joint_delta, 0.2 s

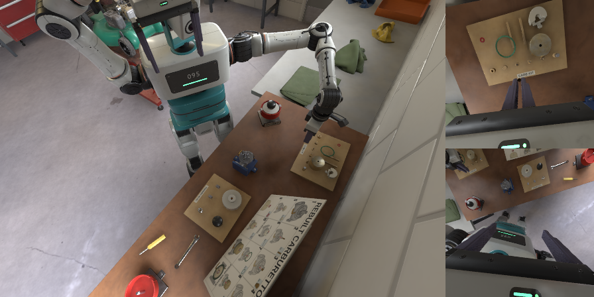R joints 163 13 -103 75 -21 112 -119, 250 -42 505, 0 0 -100, 13 -99 0, 128. L joints 108 73 -115 102 94 -82 60, 430 412 68, 0 1 -100, 54 -84 0, 10. Torso joints 396. Base. Camera 792 -69 864, -50 11 -86, 33 94 -7

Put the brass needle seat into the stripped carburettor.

R500501500501500499500500 L505462514552512492587497 B500500500
